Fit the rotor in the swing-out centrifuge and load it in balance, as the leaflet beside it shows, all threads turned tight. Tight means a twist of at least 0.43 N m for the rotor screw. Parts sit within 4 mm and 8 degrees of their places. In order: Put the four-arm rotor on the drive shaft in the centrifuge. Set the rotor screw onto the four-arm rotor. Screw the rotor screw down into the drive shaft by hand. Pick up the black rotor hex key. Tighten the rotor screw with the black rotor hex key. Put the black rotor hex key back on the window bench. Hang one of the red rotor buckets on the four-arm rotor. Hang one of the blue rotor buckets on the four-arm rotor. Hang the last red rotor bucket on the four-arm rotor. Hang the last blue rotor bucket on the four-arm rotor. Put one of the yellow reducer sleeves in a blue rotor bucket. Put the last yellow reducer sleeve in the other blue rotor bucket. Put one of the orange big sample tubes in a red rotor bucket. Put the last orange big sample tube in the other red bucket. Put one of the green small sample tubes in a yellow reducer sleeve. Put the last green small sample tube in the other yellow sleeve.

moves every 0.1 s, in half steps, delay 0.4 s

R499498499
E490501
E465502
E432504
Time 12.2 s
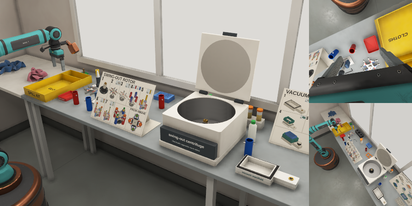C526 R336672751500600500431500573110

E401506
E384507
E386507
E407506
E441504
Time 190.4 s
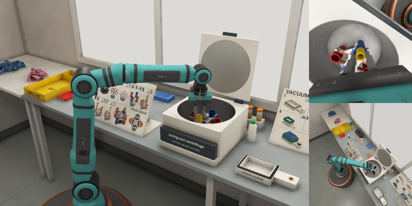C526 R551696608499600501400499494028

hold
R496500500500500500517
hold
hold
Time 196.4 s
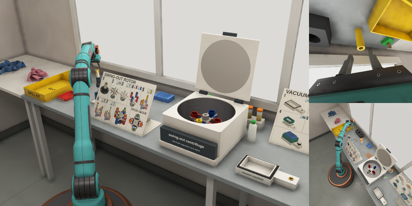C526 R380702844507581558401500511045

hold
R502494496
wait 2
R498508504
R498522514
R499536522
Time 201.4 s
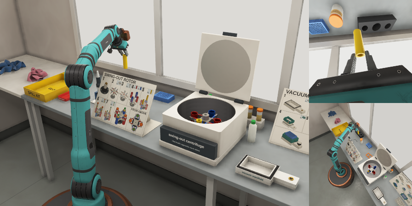C526 R450659771527581552411500546028

R638486344499518498500
R638486343499520498500
R640488344499520498500
R639490345499520498500
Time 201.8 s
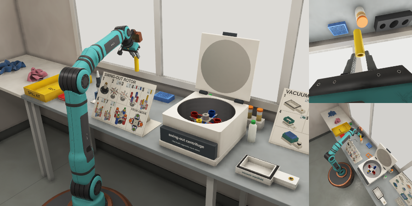C526 R469657750531581550415499553028

R640492345500520500500
R640494346499520498500
R641494344499520498500
R640494345499520499500
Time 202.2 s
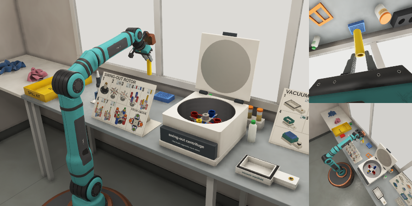C526 R490655726536581547421499561028

R641496346499520499500
R642500345499520499500
R643502346499522499500
R642504345499522499500
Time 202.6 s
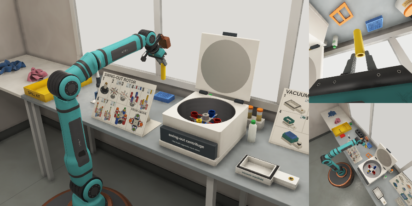C526 R512655703540581543428499569028

R641506347498524499500
R642512347498524499500
R639518352498526499500
R633524359498526499500
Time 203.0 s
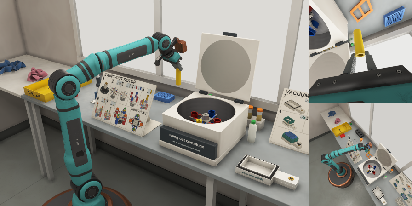C526 R536655676545581538436499577028

R616534377498526499500
R596544399498524499500
R567554430498520499500
R541562456498516499500
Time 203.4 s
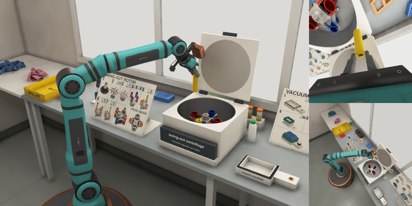C526 R558657653549581532447499585028

R522564477
R509560491
R502542496
hold
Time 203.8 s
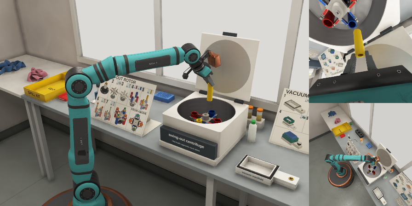C526 R571663639552581526456500590028

hold
hold
hold
hold
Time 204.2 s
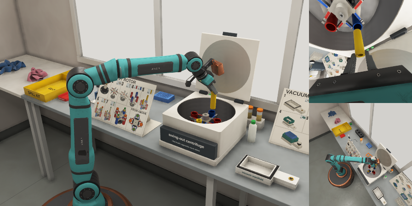C526 R574673636554581523460500592028

hold
hold
R494496504
hold
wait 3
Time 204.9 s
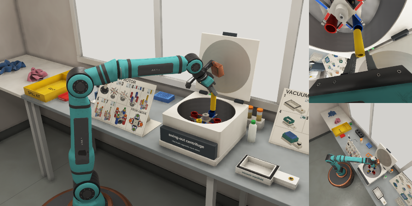C526 R574674636554581523460500592028

R492502503
R489508506
R489514506
R492518503
R495522502
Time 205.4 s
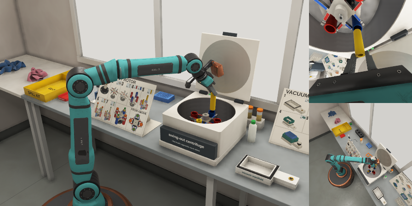C526 R574674637554581523460500592028

R496528500
R497538501
R497550501
R498562499
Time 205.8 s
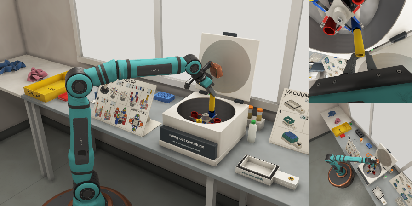C526 R573676637554581523460500592028

R496572498
R496572498
R496568498
R496556500
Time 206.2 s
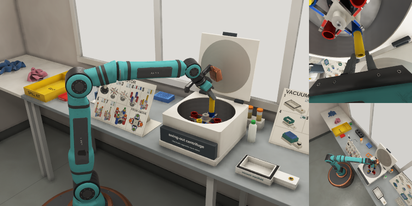C526 R573682638554581523460500592028

R497542501
R497526501
hold
hold
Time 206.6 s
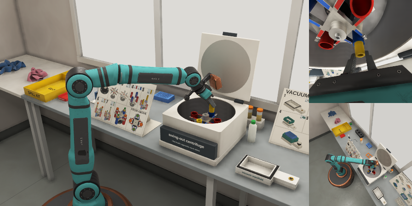C526 R573694637554581523460500592028

hold
hold
R496498498499500497520
hold
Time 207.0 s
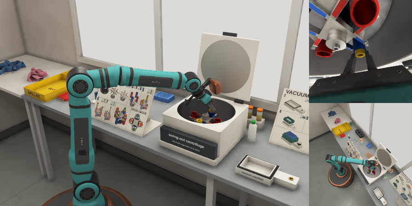C526 R573699637554581523460500592028

hold
R497496501500500500500
R496494500
R488482497
R477466492
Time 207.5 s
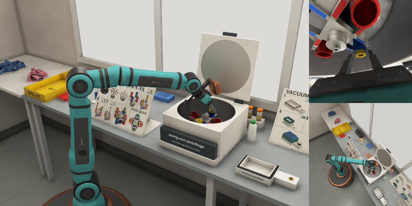C526 R573699637554581523460501592048

R461444494
R447426501
R434410522
R423400543
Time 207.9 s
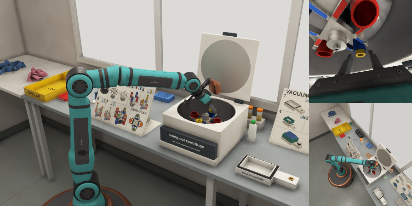C526 R572697637554581523460501592048

R417400560
R414404568502500501500
R419418565
R430430557
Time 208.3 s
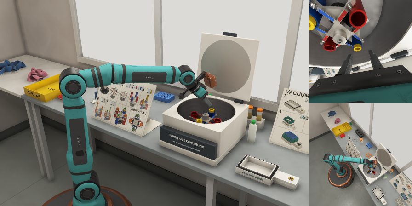C526 R563685639554581523460501592048

R442448545
R455460533
R470474520
hold
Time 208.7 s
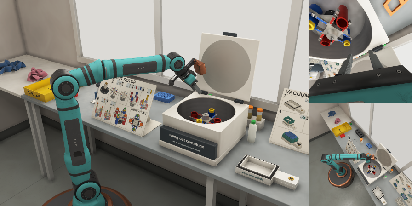C526 R552673648554581523460500592048

R492492503
hold
hold
hold
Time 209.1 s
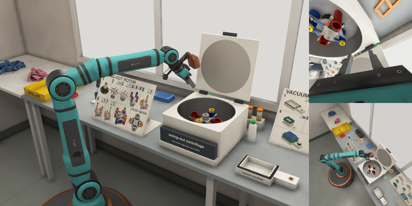C526 R545667653554581523460500592048

R498498499
B500498500
B501494500
B502489500
B503484500
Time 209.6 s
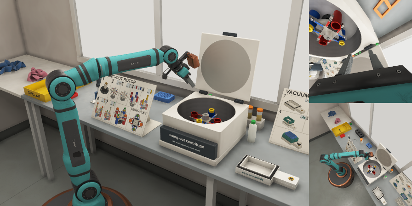C526 R545667653554581523460500592048

B503479500
B504474500
B505470500
B506466500
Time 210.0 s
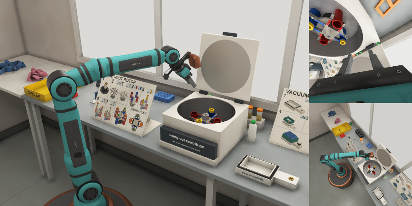C526 R548667651554581523460500592048

B506462500
B507458500
B508454500
B508450500
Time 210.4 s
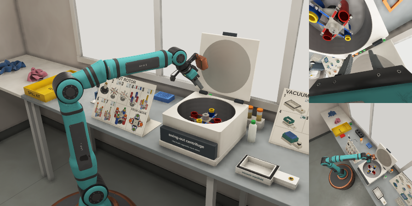C526 R557667644554581523460500592048

B508447500
B509444500
B510441501
B511438501
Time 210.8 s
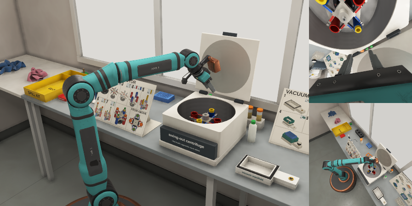C526 R571667633554581523460500592048

B511435500
B511432500
B511430500
B511429500
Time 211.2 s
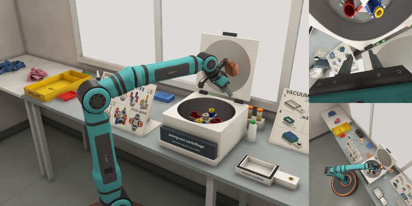C526 R594667616554581523460500592048

B512428500
B512426500
B512425500
B512425501
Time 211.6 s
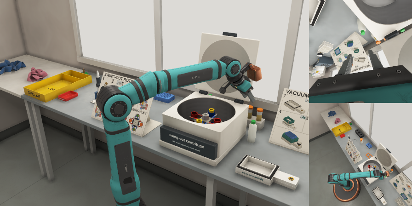C526 R617667597554581523460500592048

B513424501
B513424500
B512424500
B512425500
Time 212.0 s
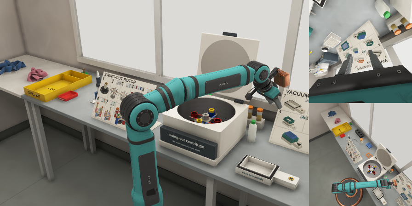C526 R640667580554581523460500592048

B512426500
B512427500
B512429500
B512430500
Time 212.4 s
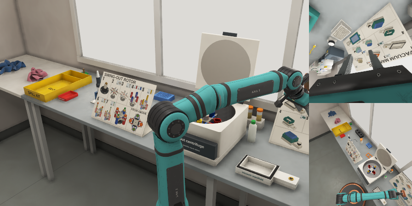C526 R666667560554581524460500592048

B511432501
B511434501
B510437500
B510440500
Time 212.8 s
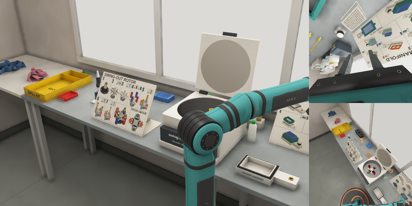C526 R693667539554581524460500592048

B509442500
B509445500
B508449500
B508453500
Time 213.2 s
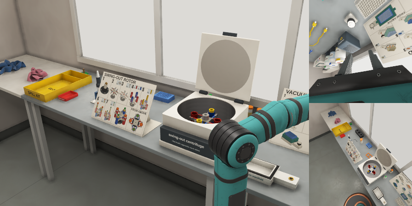C526 R713667524554581524460500592048

B507457500
B507461500
B506465500
B505469500
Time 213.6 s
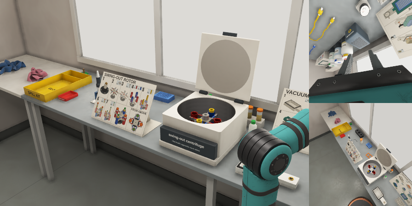C526 R733667508554581524460500592048

B504473501
B504478501
B503482500
B502487499
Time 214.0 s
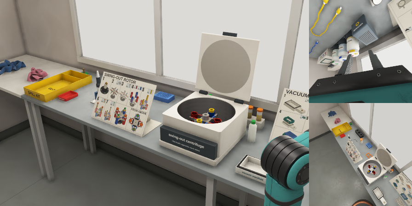C526 R744667500554581524460500592048

B501492500
hold
hold
hold
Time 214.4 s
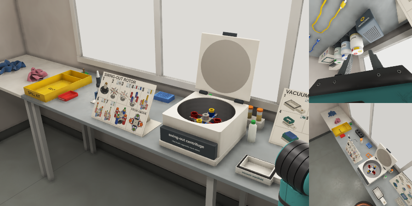C526 R751667494554581524460500592048

hold
hold
R492478503
R484456511
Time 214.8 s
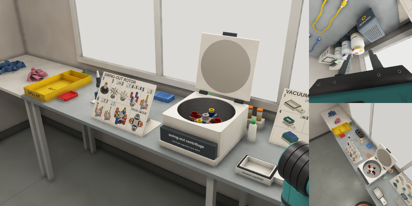C526 R752667494554581524460500592048

R464436528
R442426547500498500500
R415428574500492500500
R394434597501482498500
R380446615501470498500
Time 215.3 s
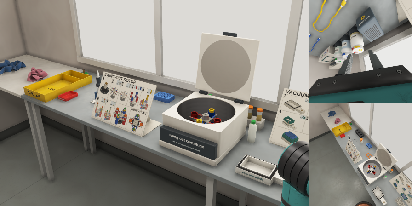C526 R751664495554581524460500592048

R373456626500462500500
R373468634502454501500
R372476640502450501500
R373482644502446501500
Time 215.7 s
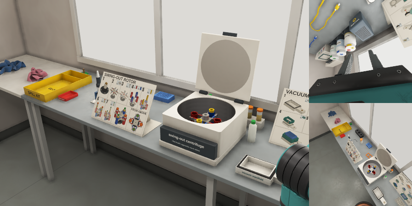C526 R736652508553581527453501588048

R374488645502446501500
R378492648501444501500
R380496652503444500500
R384498654503442500500
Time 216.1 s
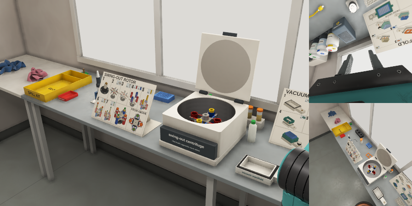C526 R720648527546581537436501577048

R385502656503442500500
R389504656503442501500
R392506658503442501500
R397510660503444501500
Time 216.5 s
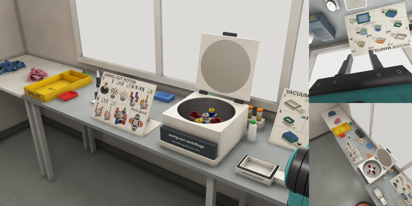C526 R699647553531581550415501552048

R399512662503444501500
R404514662502444501500
R408514662502444502500
R413516663502446502500
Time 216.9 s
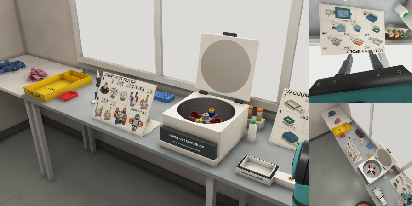C526 R684648574517580557404501528048

R418518666502450502500
R426520665502456502500
R433520661502462502500
R444520647502474502500
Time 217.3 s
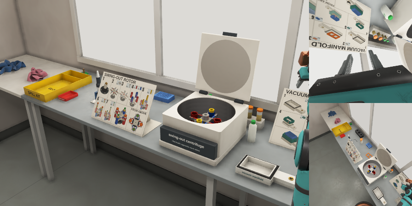C526 R668650602498580559400501495048

R457518628
R469514601
R479508575
R489504547
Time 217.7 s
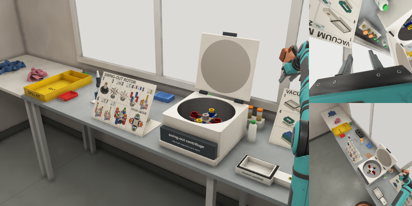C526 R657654627485580558403500474048

hold
hold
R501498498502500501500
hold
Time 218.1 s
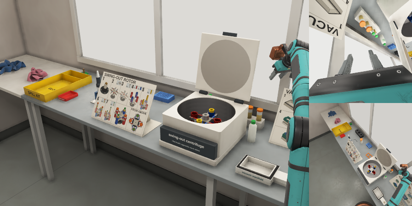C526 R653656642483580557404500472048

hold
R499496498
hold
hold
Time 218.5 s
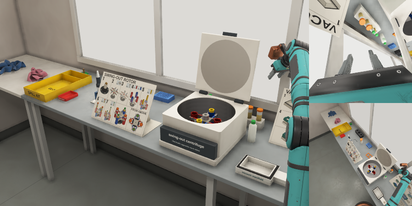C526 R653656643483580558404500472048

hold
R502496494
R504496493
hold
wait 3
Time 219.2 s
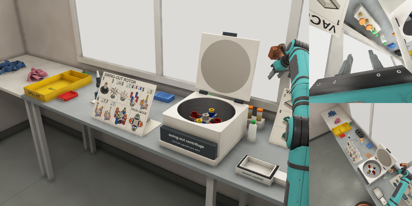C526 R653656643483580558404500472048

R500516506492492498500
R500540515485486494500
R496578528474476490500
R489606532465468484500
R473626522458462481500
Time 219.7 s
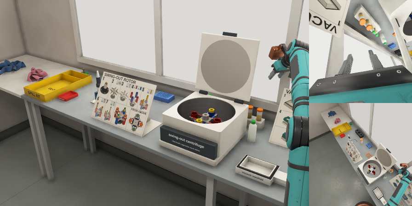C526 R653656642483580557404500471048

R458636507453462477500
R452634495457470478500
R454624489467480482500
R466602494478490487500
